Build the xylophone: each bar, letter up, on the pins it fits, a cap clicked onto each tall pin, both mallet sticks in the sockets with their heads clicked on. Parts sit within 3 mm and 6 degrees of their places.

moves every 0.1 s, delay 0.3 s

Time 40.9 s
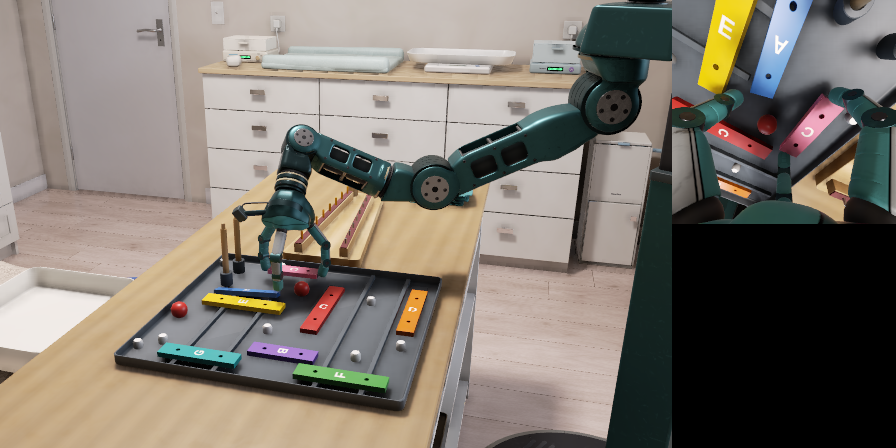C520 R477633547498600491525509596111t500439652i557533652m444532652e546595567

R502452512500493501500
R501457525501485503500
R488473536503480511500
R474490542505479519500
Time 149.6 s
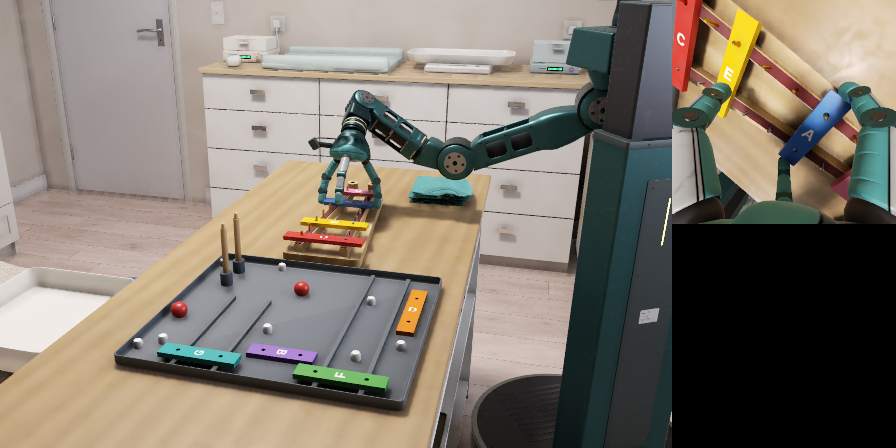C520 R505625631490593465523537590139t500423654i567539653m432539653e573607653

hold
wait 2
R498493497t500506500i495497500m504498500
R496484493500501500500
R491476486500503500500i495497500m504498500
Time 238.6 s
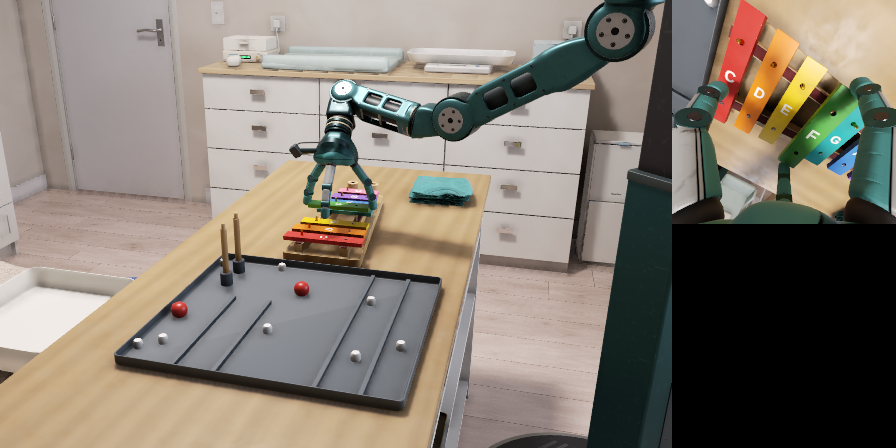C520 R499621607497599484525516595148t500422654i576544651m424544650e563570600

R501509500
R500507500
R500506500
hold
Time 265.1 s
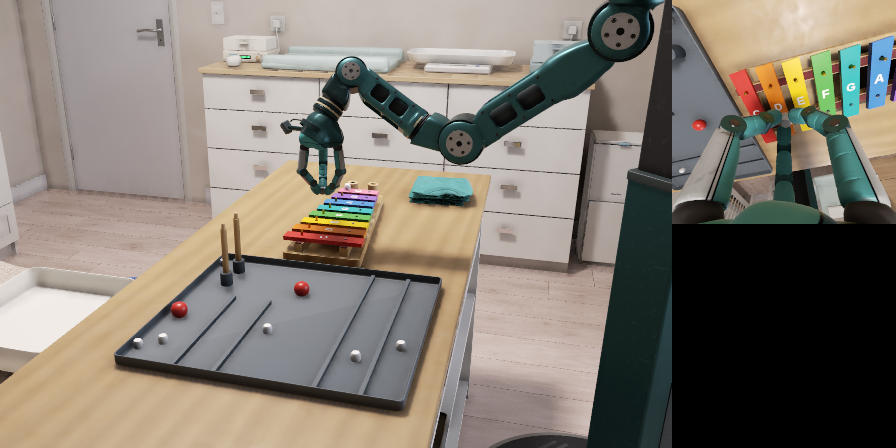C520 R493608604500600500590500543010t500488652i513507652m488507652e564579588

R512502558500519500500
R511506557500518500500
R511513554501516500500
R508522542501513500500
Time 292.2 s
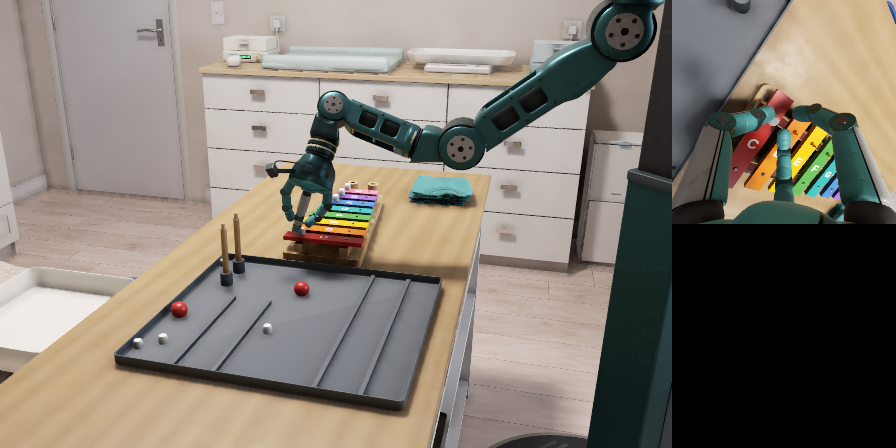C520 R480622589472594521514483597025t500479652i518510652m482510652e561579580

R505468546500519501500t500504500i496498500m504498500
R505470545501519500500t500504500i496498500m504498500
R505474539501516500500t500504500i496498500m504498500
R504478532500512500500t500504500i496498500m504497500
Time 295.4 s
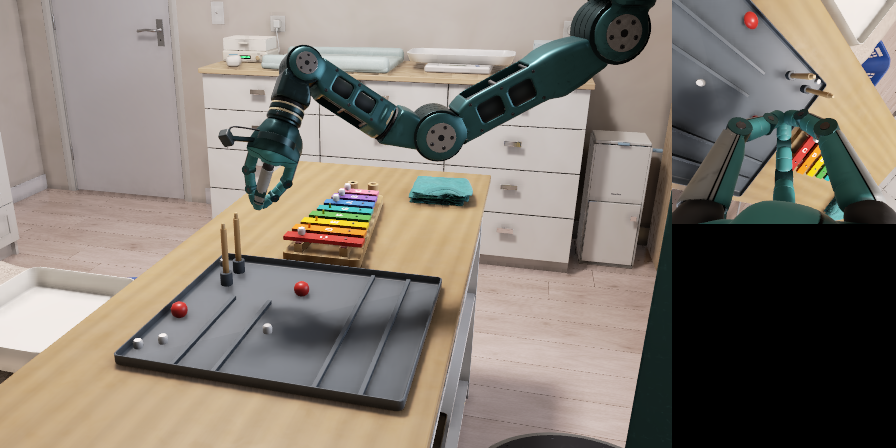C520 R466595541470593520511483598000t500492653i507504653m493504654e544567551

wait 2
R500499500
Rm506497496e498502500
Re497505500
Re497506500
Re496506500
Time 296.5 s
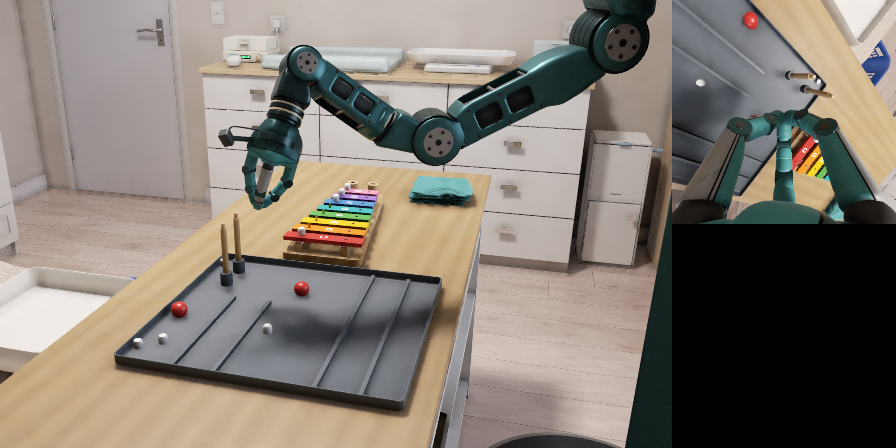C520 R466595541470593520511483598000t500492653i507504653m493504653e543569551

Ri495497497e494508499
Re494507499
Re495507500
Re495507500
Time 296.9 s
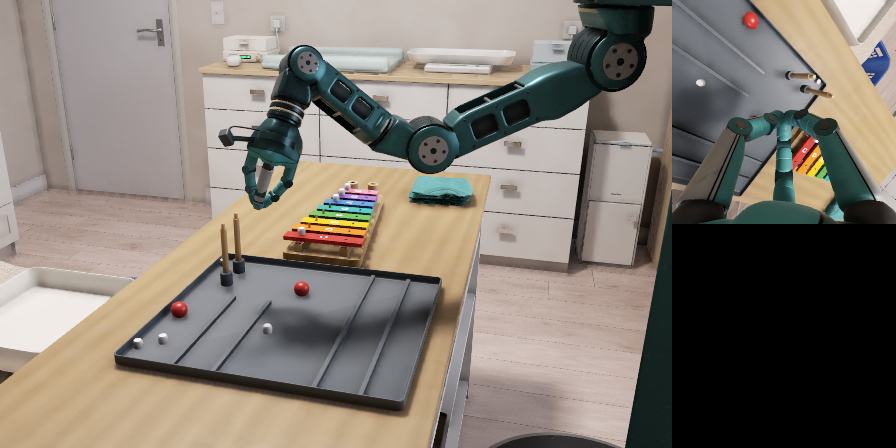C520 R466595541470593520511483598000t500492653i507504653m493504653e541573551

Rt500503498e495507500
Re495506500
Re495506500
Ri495497497e496506500
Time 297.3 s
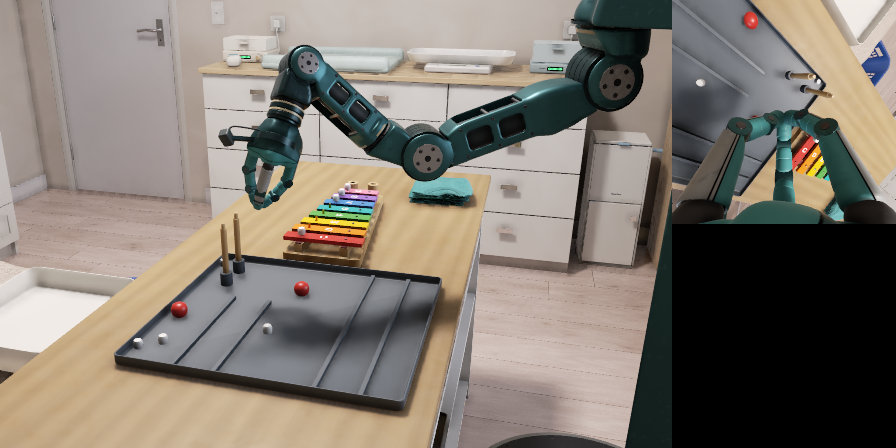C520 R466595541470593520511483598000t500492653i507504653m493504653e538576551

Re497504500
Rm505497497e498503500
R500501500
Re499502500
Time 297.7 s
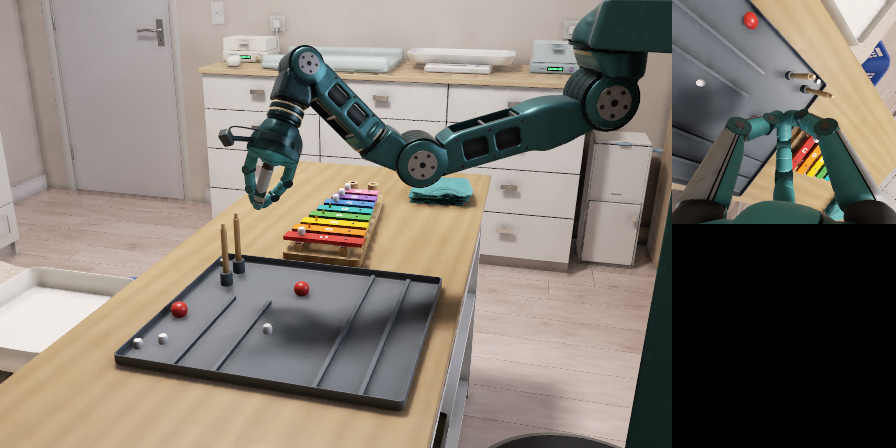C520 R466595541470593520511483598000t500492653i507504653m493504653e536579551

hold
hold
hold
R500499501
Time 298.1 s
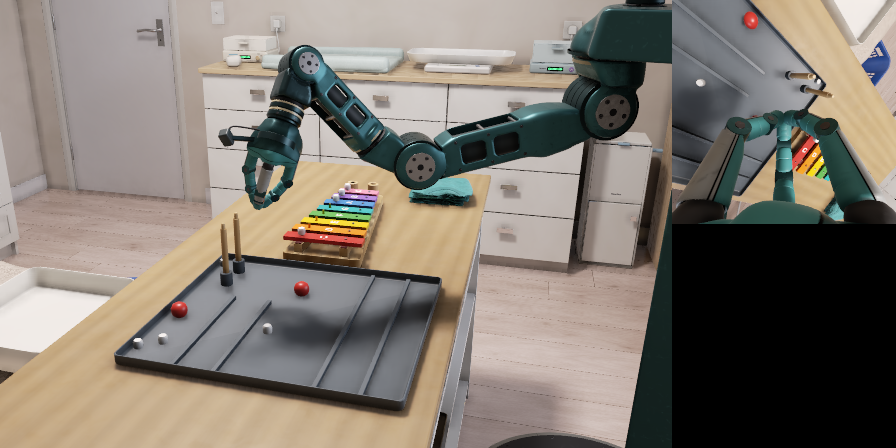C520 R466595541470593520511483598000t500492653i507504653m493504653e536580551

R496497506497503499500
R492493512493506499500
R487489520488510498500
R483486526484514498500
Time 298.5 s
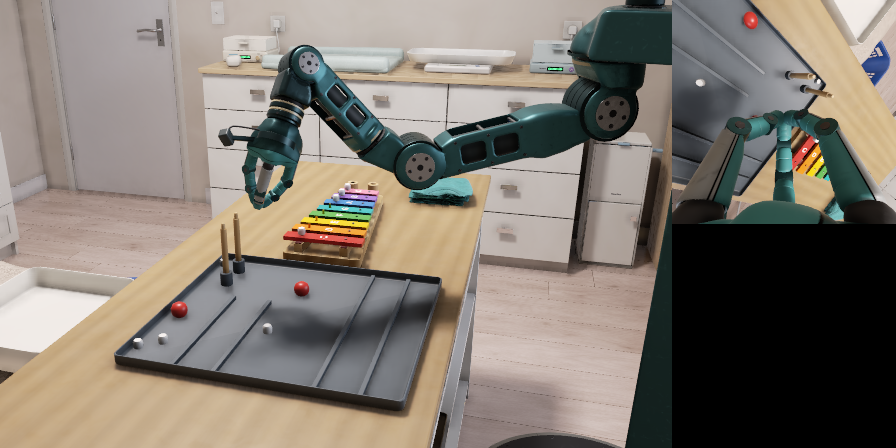C520 R465594541470593520511483598000t500492653i507504653m493504653e535580551

R480483530480518499500
R480484531476520501500
R480487532475521503500
R480490532476521505500
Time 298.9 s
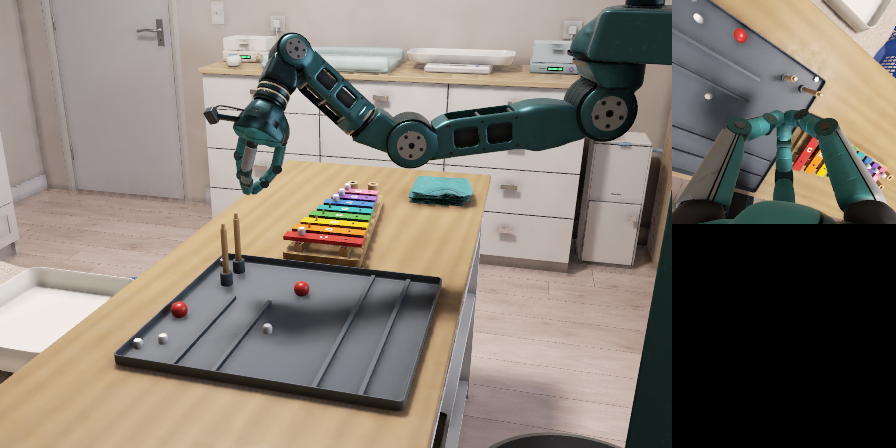C520 R459589550475597506528502596000t500492653i507504653m493504653e533572559

R479495533476521508500
R479501533477521510500
R480514531478521512500
R483529526481520512500t500504498
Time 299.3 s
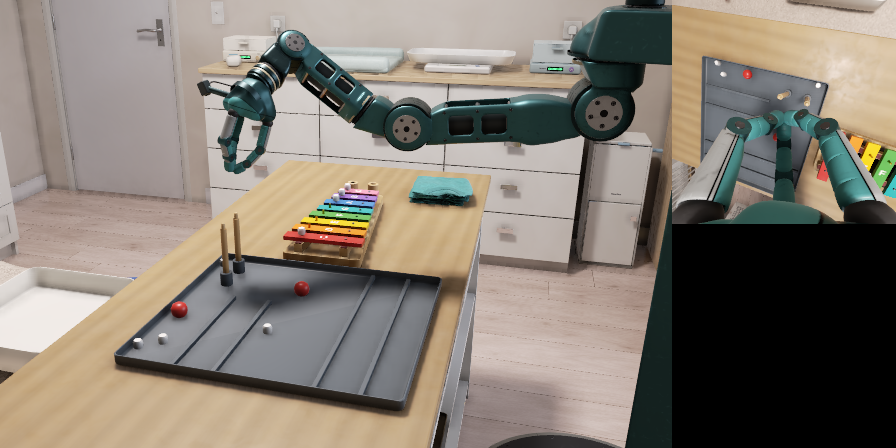C520 R450584563468592479555536575000t500492653i507504653m493504653e534568574

R490546516488513509500
R496556506495506505500
R499560500
R500559499
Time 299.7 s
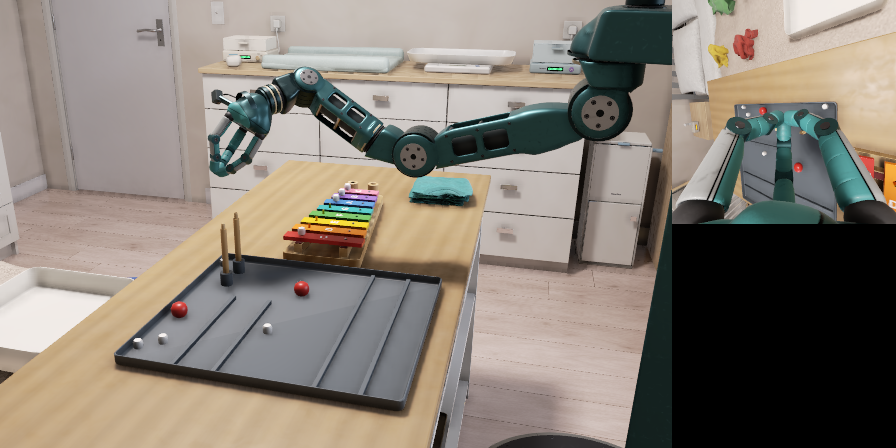C520 R442592575446577466564564542000t500492653i507504653m493504653e540584583

R501552499500500500500
R501542500i496497497
R500529500
R500517500
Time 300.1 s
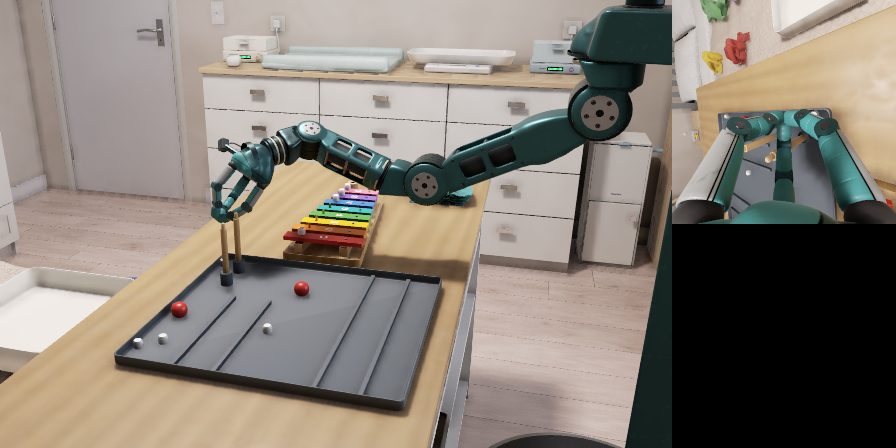C520 R441617576443574465564567539000t500492653i507504653m493504653e546598582

R500508500
R500504500
hold
hold
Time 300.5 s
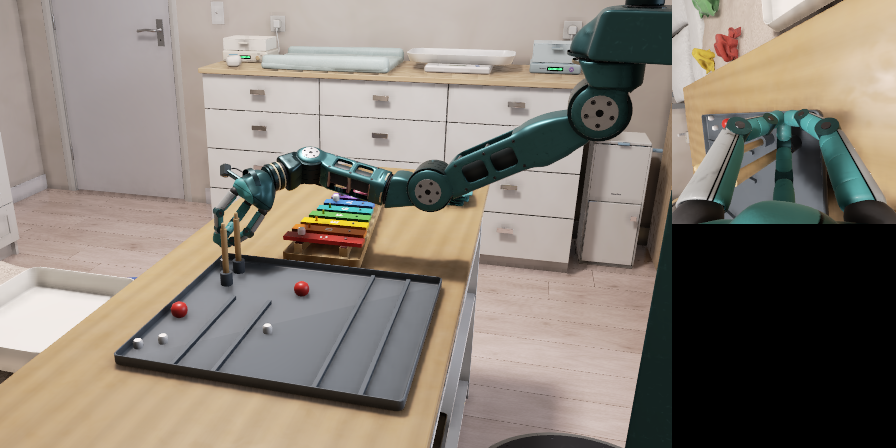C520 R442628576443574465564567538000t500492652i507504653m493504653e548601581

hold
R501504499
R501509499
R501512499
R501512499
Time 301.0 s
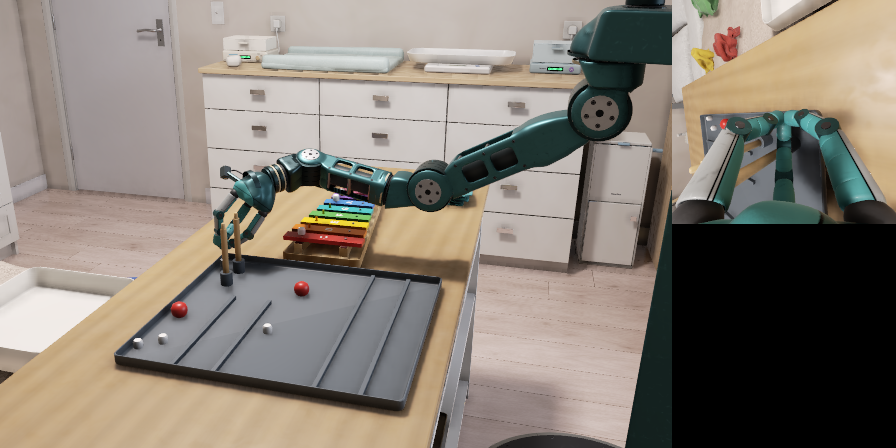C520 R442629576443574465564567538000t500492652i507504653m493504653e548601581

R501511499
R501508499t500503498
R500504500
R500502500
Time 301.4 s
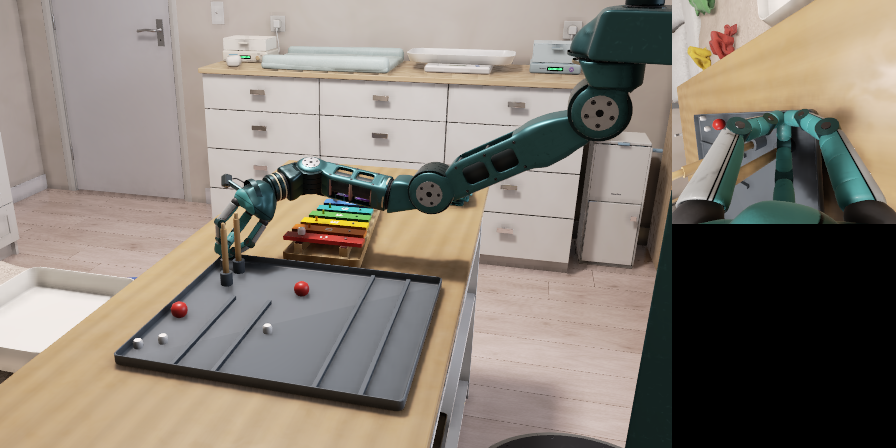C520 R442634575443574465564567538000t500492652i507504653m493504653e549602581

Rm504497497
hold
hold
R504501501
R508501501
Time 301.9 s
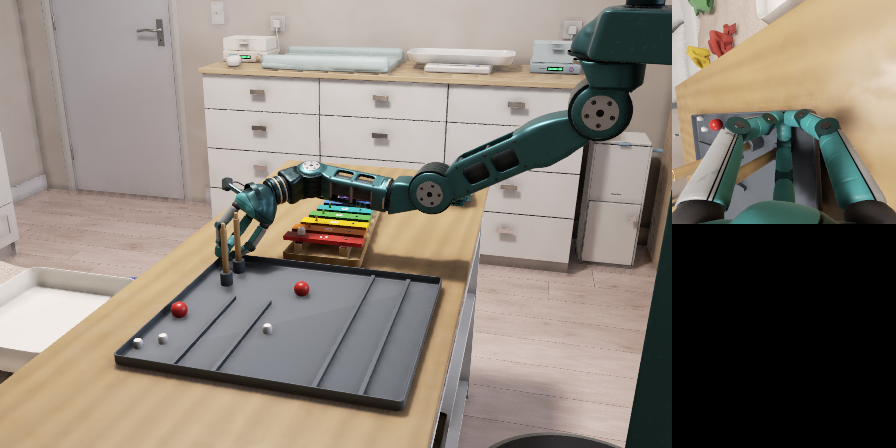C520 R442635575443574465564567538000t500492652i507504652m493504653e549602581

R511501501
R514501501
R516501500
R516501498
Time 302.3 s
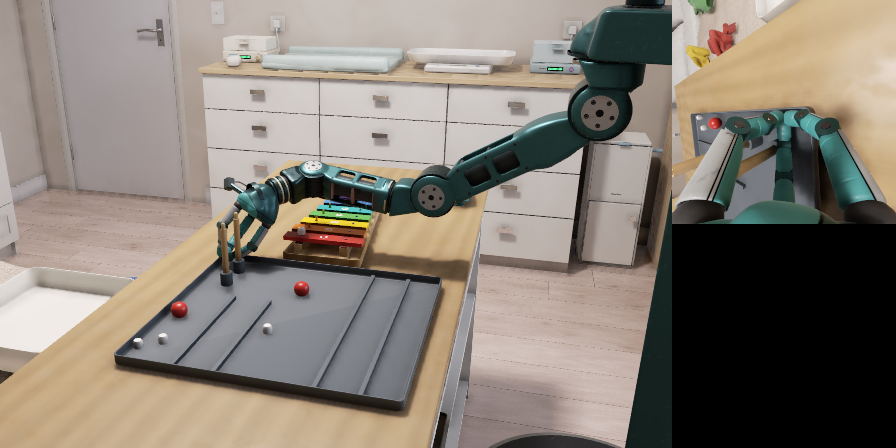C520 R444635575443574465564567538000t500492652i507504652m493504653e550605581

R516501497
R516501496
R516501495
R515501494
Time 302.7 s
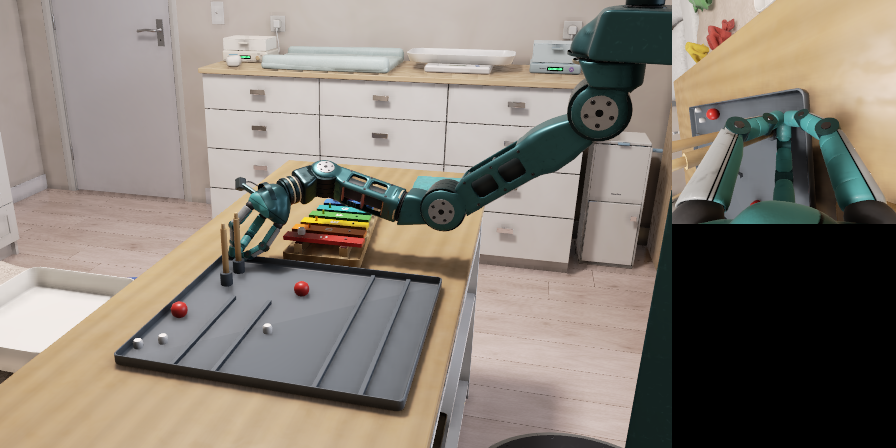C520 R450635575443574466564567538000t500492652i507504652m493504653e556612580

R514501492500498500500
R513501489500496500500
R511501488500495499500
R510501487500494499500
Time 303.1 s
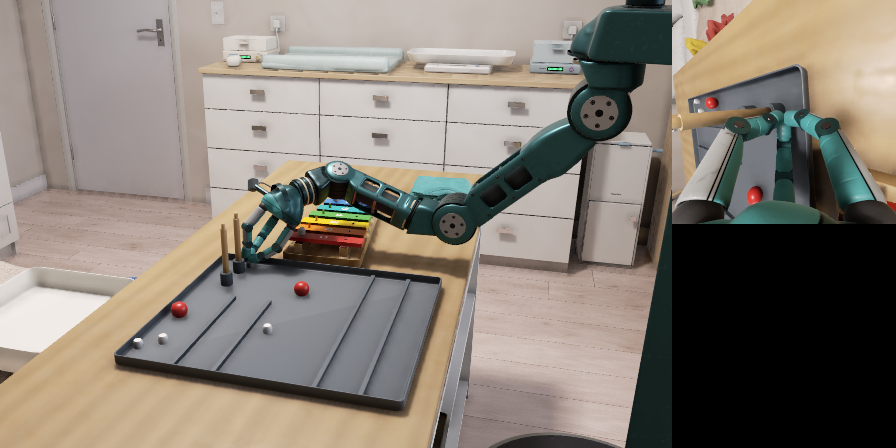C520 R457635573442574466564567538000t500492652i507504652m493504653e562618578

R510501487500493500500i496498498
R509501487500493500500
R509501488499494500500
R508501489499494500500
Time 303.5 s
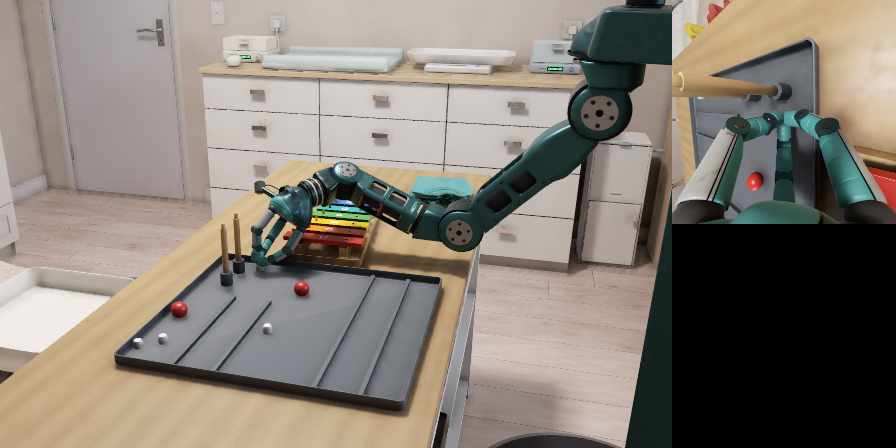C520 R462635568445575462561567543000t500492652i507504652m493504653e564621576

R507501490500495499500
R505501492500496499500
R503501496
R501500499
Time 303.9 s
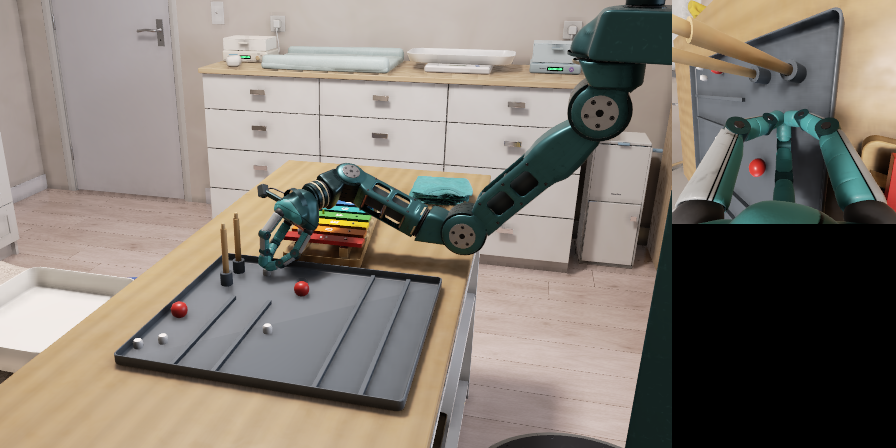C520 R466635563448574457556567548000t500492652i507504652m493504653e565622576

R500497500
R499495500
R499493500m504498497
R500494500
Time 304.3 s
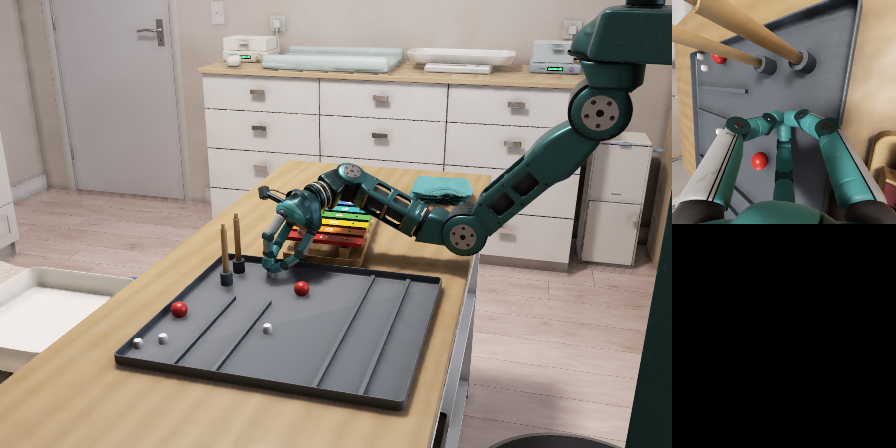C520 R468635561451574455555567550000t500492652i507504652m493504653e566623575

R500496500
hold
hold
hold
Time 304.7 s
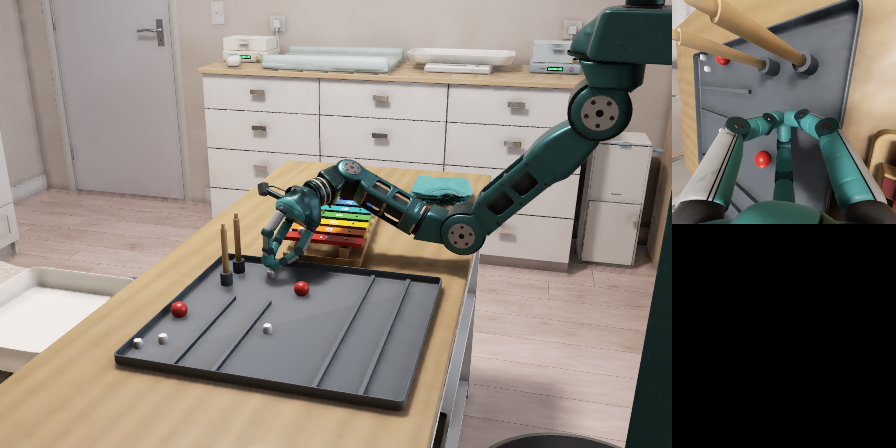C520 R467633561451575455555567550000t500492652i507504652m493504652e565622575

R500497500502502498500t500501499i498499498m503499498
R500495499505505495500t500495500i505503500m496503500
R499493498508508491500t500487500i512507500m488507500
R499491498510511487500t500486501i514508501m486508501
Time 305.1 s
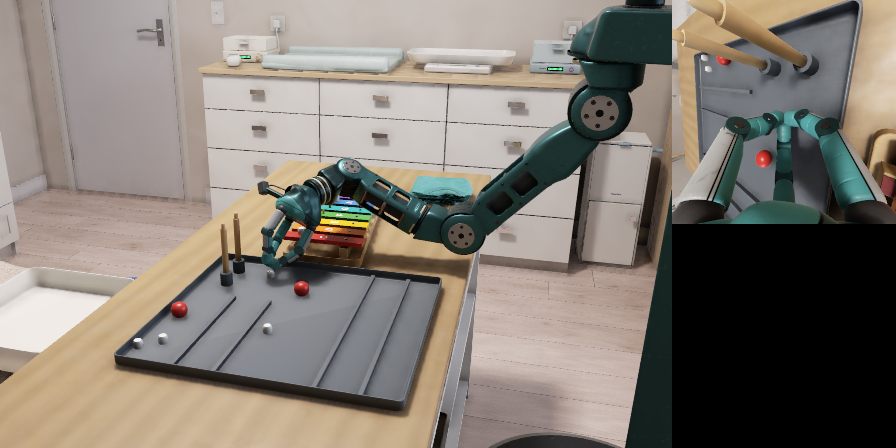C520 R467633561451575455556566550000t500492652i507504652m493504652e565622575

R499489498512514483500m489506501
R499489499513516480500t500496500i505503500
R498494499512516478500m499501500
R498501499511516478500i499500500
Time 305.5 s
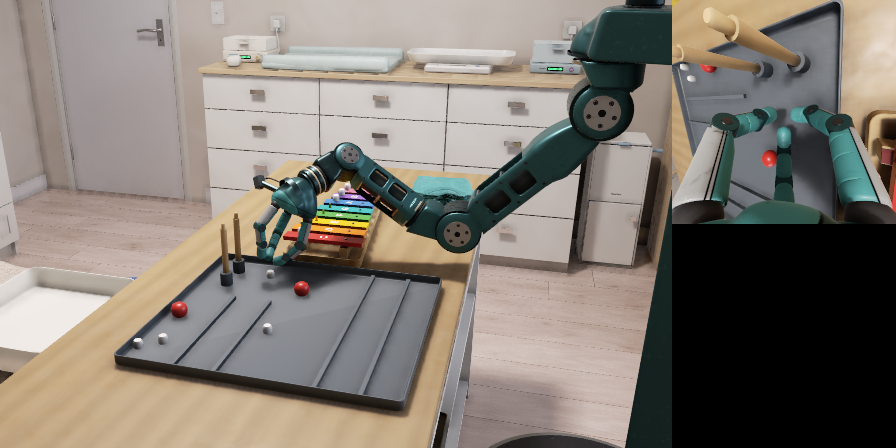C520 R467630561459587472572550548024t500479652i518510652m482510652e561620572

R499505499509514481500m501499500
R499507499506512484500
R499506500504508489500
R500504501503504494500t500501500
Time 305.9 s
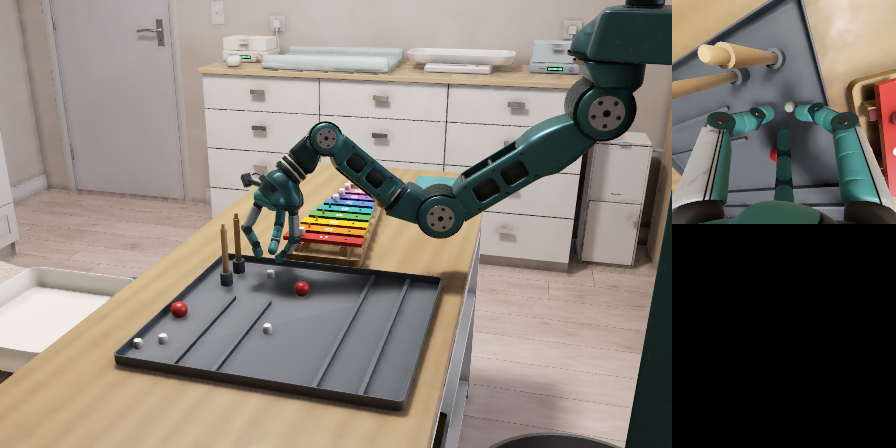C520 R467628561485599494592516535030t500477652i520512652m479512653e550609565

R500502500501502497500i499500500
Rm501499500
R500500500500501500500
hold
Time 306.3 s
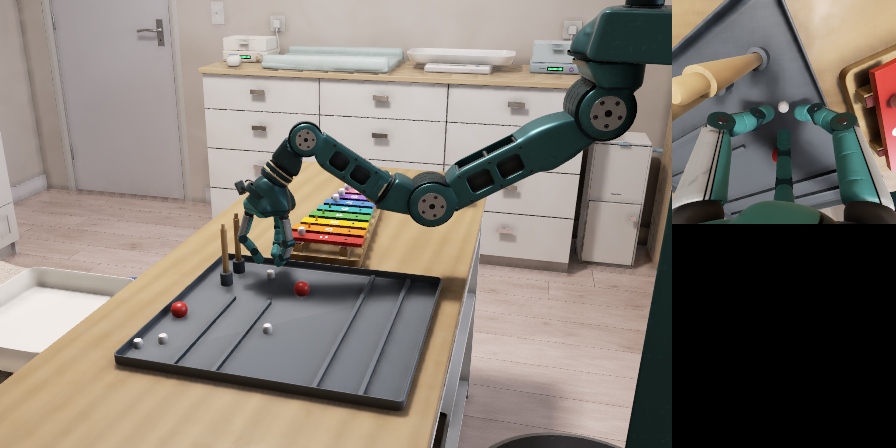C520 R468631561499600500597501525028t500478652i520511653m480511653e545602562

hold
hold
R499505501i498499499m502499499
R499510501t500504498i494496497m506496497
R499514501501500499500t500501500i498499499m502499499
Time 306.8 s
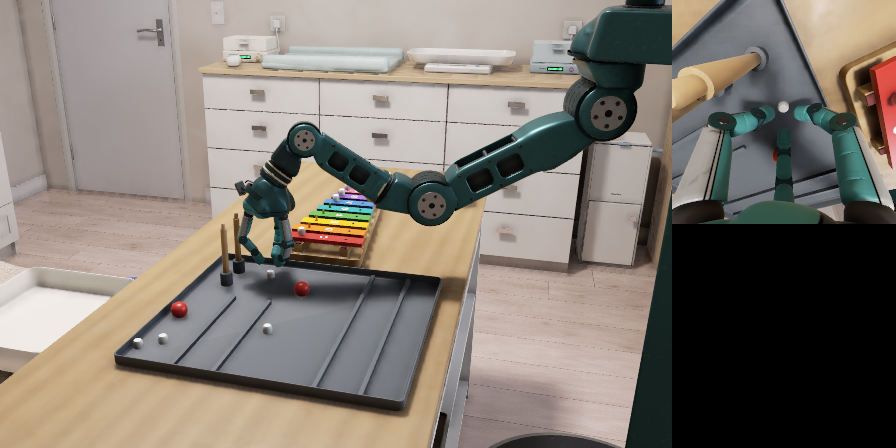C520 R468631561500600500597500524027t500478652i519511653m481511653e544601562

R499514501t500503499i495497498m505497498
R500512500500500500500t500505498i493496497m507496497
R500509500t500508497i490494496m510494496
Rt500498501i503502502m497502502
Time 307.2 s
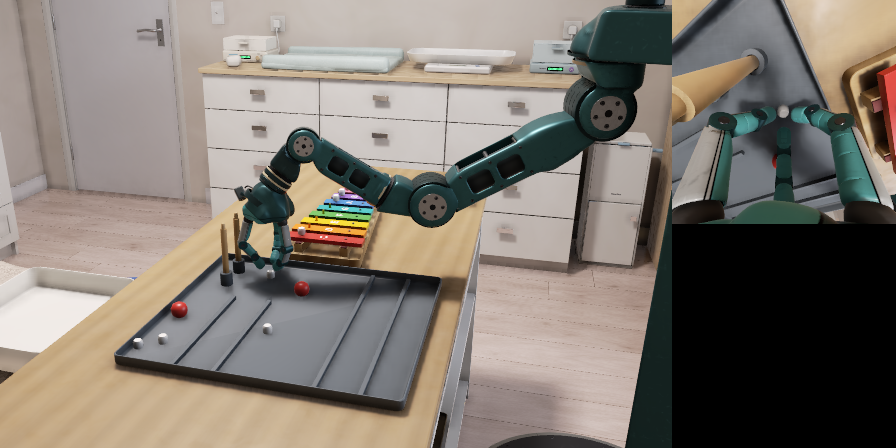C520 R467635561500600500597500524020t500481651i516509651m485509651e545602562

Rt500495503i507504504m493504504
Rt500496502i504503503m496503503
Rt500503499i496498498m504498498
Rt500506497i491495496m509495496
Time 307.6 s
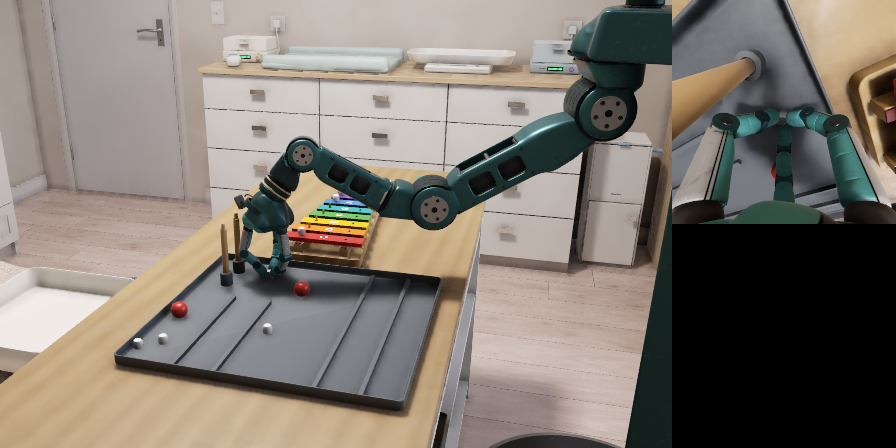C520 R467638561500600500597500524010t500484650i511506649m490506649e546603562

Rt500504501i497498501m503498501
Rt500498501i502501501m498501501
Rt500502499i497498498m502499498
Rt500506496i492495494m508495494
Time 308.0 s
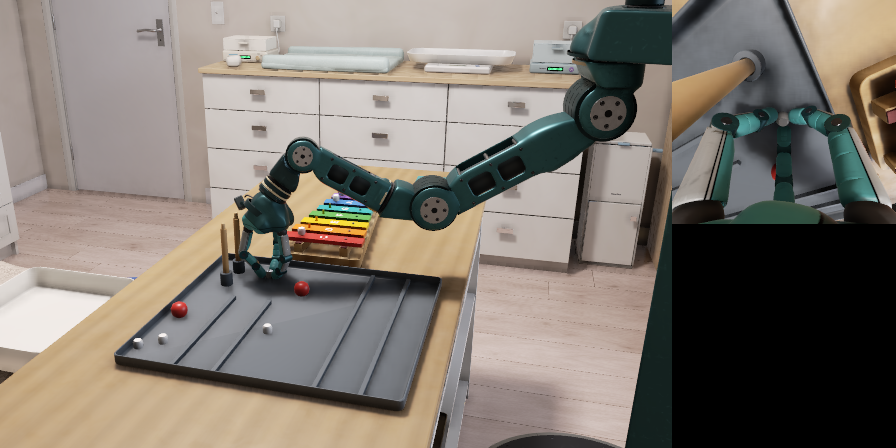C520 R467639561500600500597500524013t500483651i512507650m488507650e546604562

Rt500508496i490495494m509495494
Ri491495496m508495496
hold
hold
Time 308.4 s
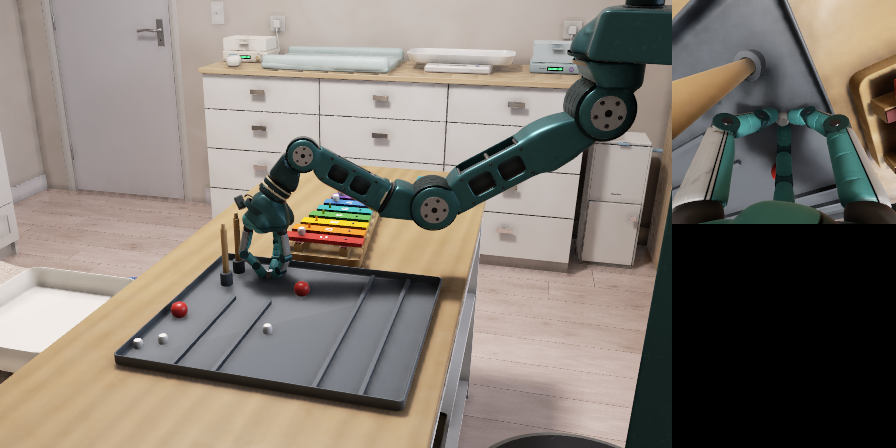C520 R467638561500600500597500524012t500483651i512507650m489507650e546603562

R501492503
R503483508
R507472518500502500500
R512466527500504500500
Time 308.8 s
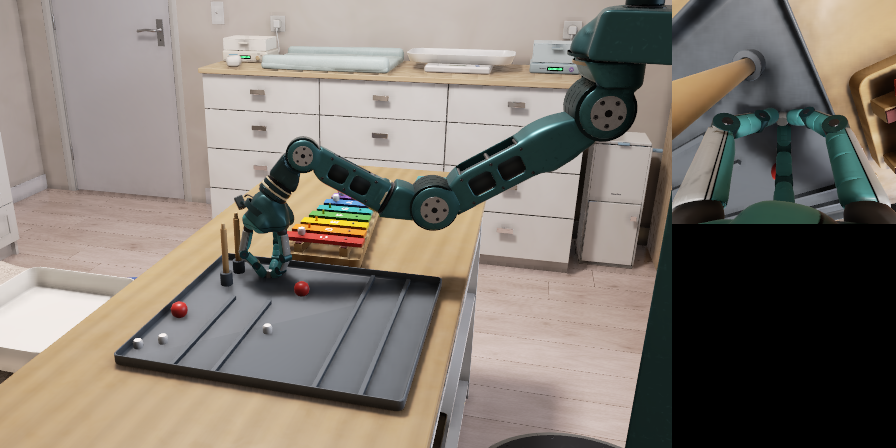C520 R467638561500600500597500524011t500484651i511506651m489506650e546603562

R515460536500506500500
R517457541500507499500
R518456544500507499500
R518458545500507499500
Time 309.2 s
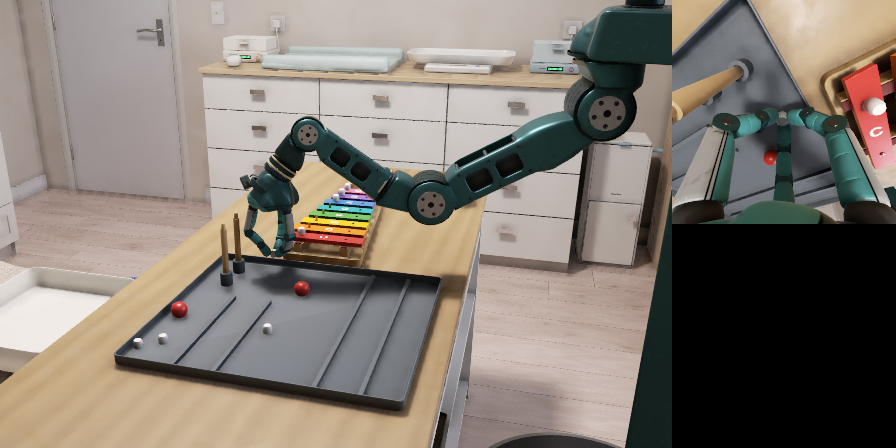C520 R470628568500600500598500521011t500484651i511506651m489506650e545602565

R519463547500508500500
R521470551500509500500
R523487555500508499500
R523504556500508499500
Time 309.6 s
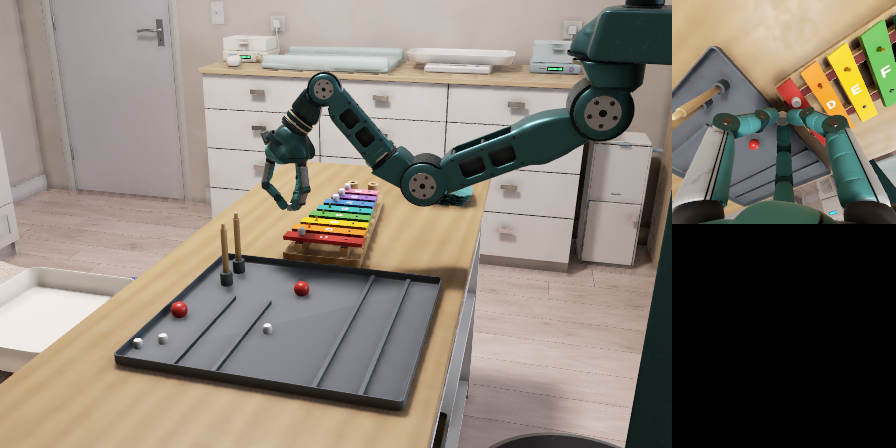C520 R478609587500600500599500511011t500484651i511506651m489506650e543595576

R522521553500508499500
R520532548501507500500
R517536540501505500500
R513533531501504500500
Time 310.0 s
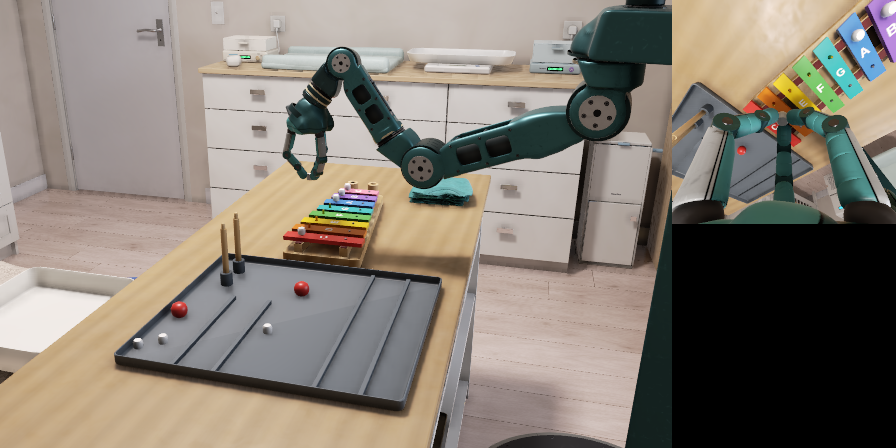C520 R488603610500600500600500498010t500484651i511506651m489506650e547592590

R508525519
R504516510500501500500
R501508504
R500504502
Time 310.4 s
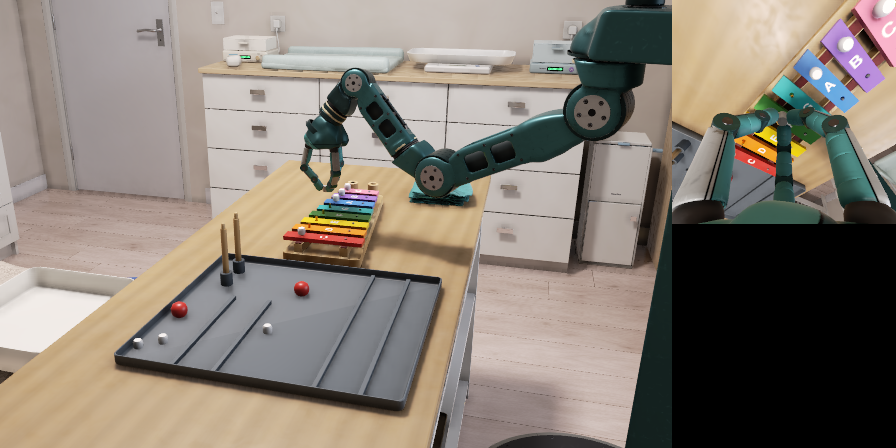C520 R495617628501600500599500490010t500484651i511506651m489506650e556600598

hold
hold
hold
R501503500i492494495m507495496
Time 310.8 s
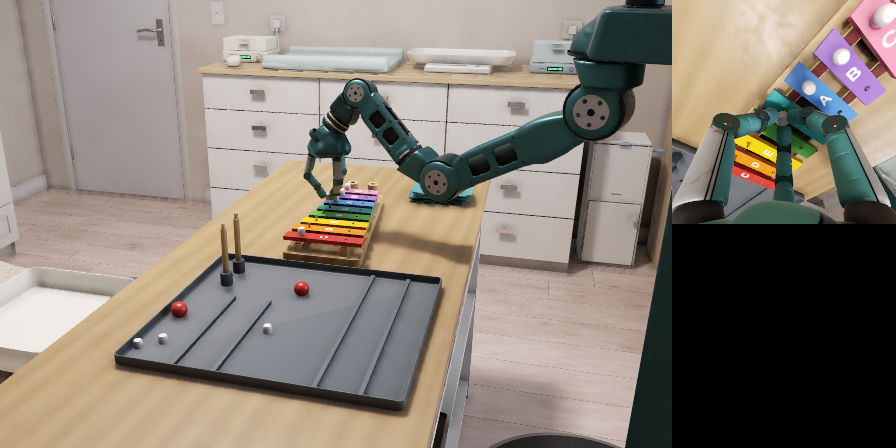C520 R496621631501600500599499489010t500484651i511506651m489506650e558602598

R501506500500501500500i492494495m507495496
R501507501i492494495m506495496
R500507500i492494495m506495496
R500507500i492494495m506495496
R500506500i492494495m506495497
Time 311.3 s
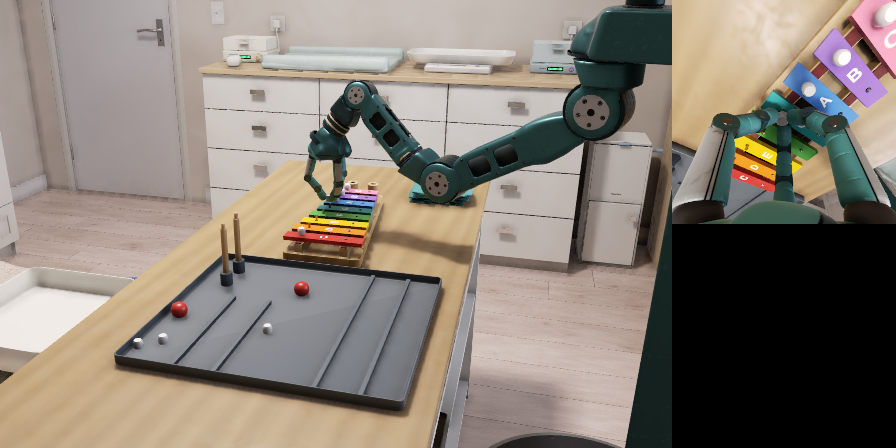C520 R496623631501600500599499488010t500484651i511506651m489506650e558603598

Ri492494495m506495497
Ri493494495m507494496
Ri493494495m507494496
Ri493495495m507494496
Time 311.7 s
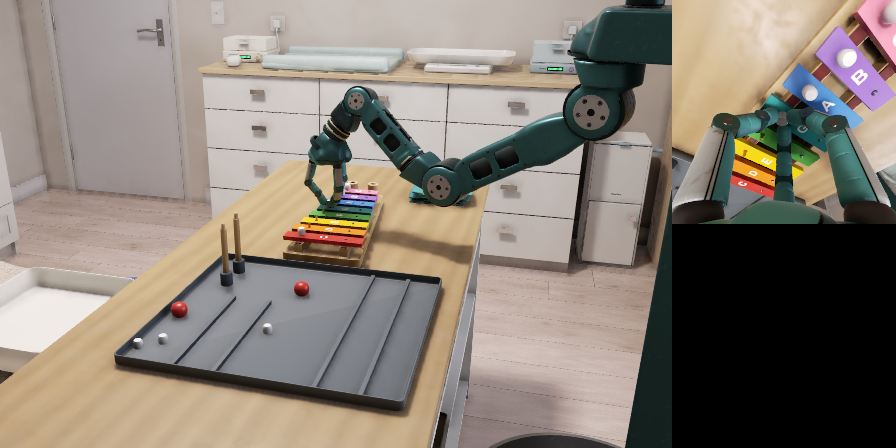C520 R497626631501600500599500488010t500484651i511506651m489506650e559605598

Rt500505498i495496497m505496497
Rt500502499i498499499m502498499
Rt500499500i500500501m499500500
Rt500499500i501501500m499501500
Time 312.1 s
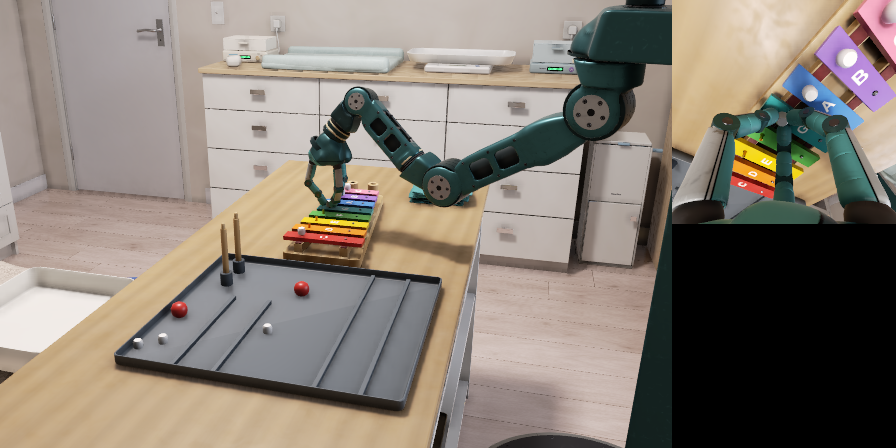C520 R497626631500600500599500488011t500484651i511506650m489506650e559605598

Rt500498500i501501500m498501500
hold
hold
Rt500501500
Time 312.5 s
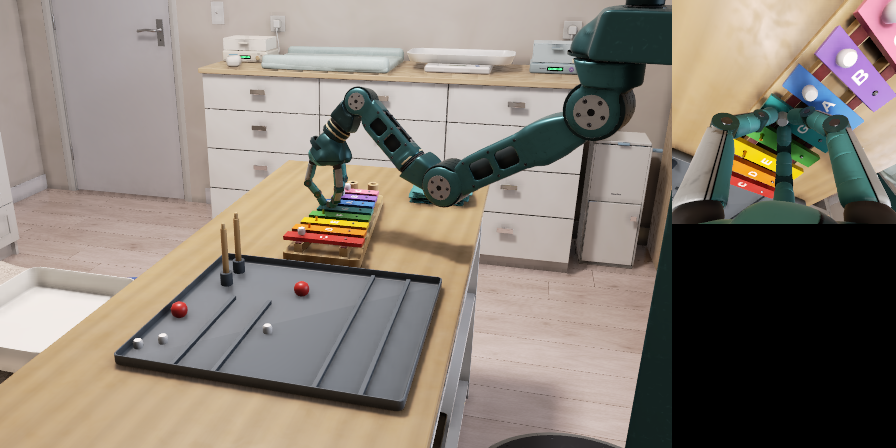C520 R497626631500600500599500488013t500482651i512507651m488507651e559605598

hold
Rt500500501i503502501m497502501
Rt500499501i504502501
hold
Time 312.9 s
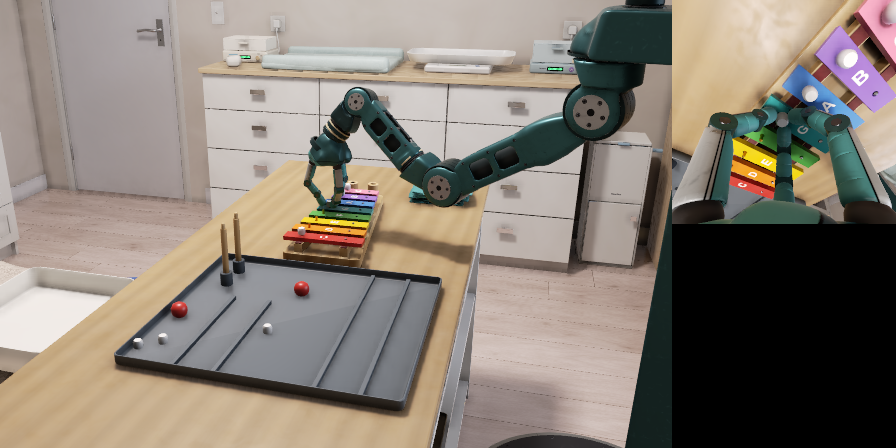C520 R497626631501600500599499488015t500482651i513507651m487508651e559605598

R499497499t500498500i503502501m497502501
R499490496t500498500i503502501
R498483488500498500500
R495481474500496500500t500499500
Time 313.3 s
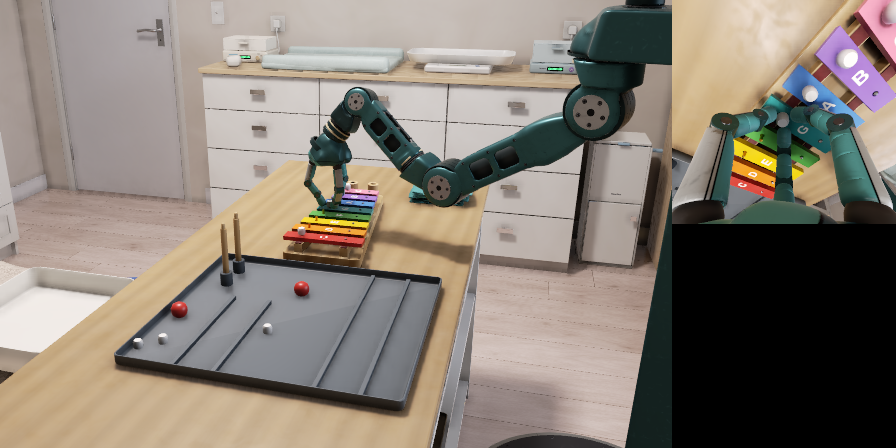C520 R497626631501600500599499488020t500481652i516509652m484509652e559605598

R491484460500493500500
R489489448500491500500
R488495441500489500500
R488498439500488500500
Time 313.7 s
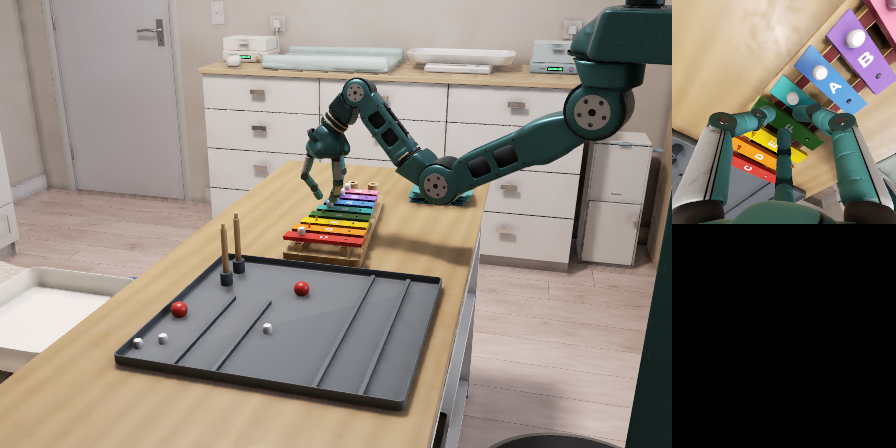C520 R495619623500600500600500492025t500479652i518511652m482510652e556603596

R488500440499487500500
R488501440499487499500
R488500440500487499500
R487500440500486500500
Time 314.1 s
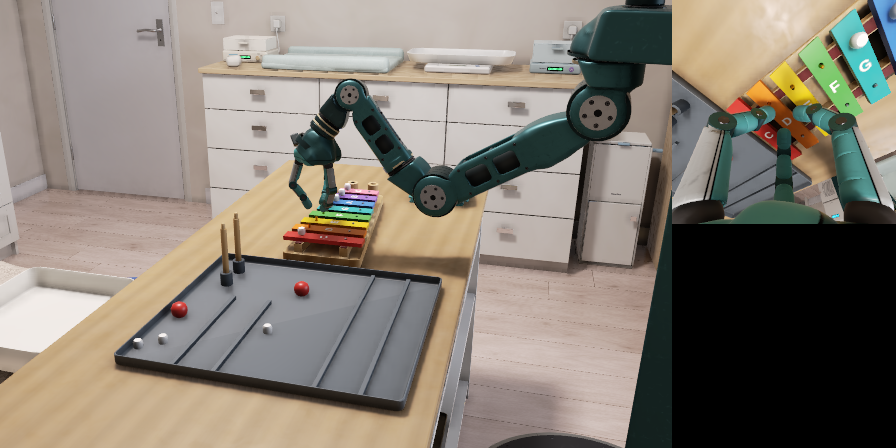C520 R489617598500600501600500509025t500479652i518511652m482510652e552605584

R487500440499486500500
R488500440499486500500
R488500440499486500500
R488501441499486501500
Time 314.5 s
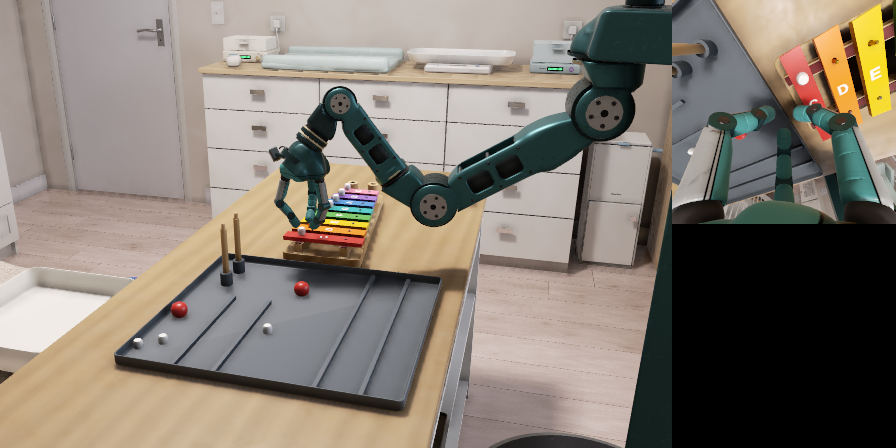C520 R484617572501600501596499529025t500479652i518511652m482510652e548605570

R488504441500486501500
R488508441500487500500
R488512441499488500500
R489517443499489500500
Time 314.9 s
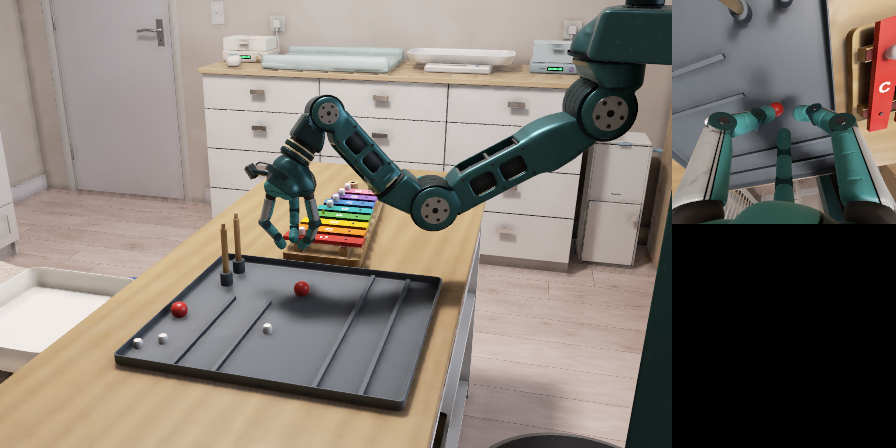C520 R478618546500600500587500549025t500479652i518511652m482510652e545602557

R489519447499490501500
R491519455500492501500
R493517466500494501500
R495513479
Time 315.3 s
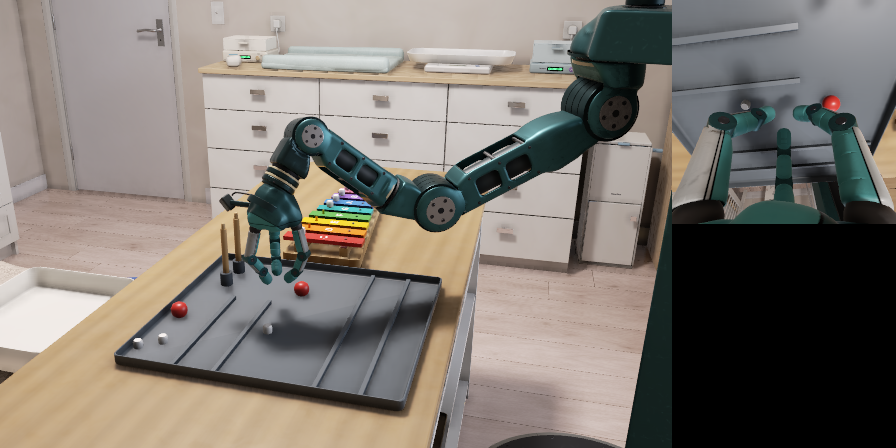C520 R473624520501600501577499563025t500479652i518511652m482510652e543597544

R497508489499499501500
R499505496
R500503499
hold
